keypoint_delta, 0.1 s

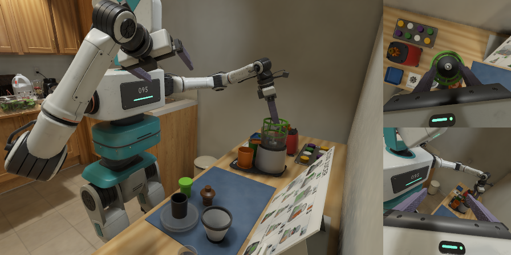R -70 48 655, 28 41 87, 94 -29 -17, 128. L 390 284 923, 33 94 -8, -23 0 -97, 72. Base. Camera 531, 0 33 95, 100 -1 0

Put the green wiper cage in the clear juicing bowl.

R500500500 L500526500499500495501501504 B500500500
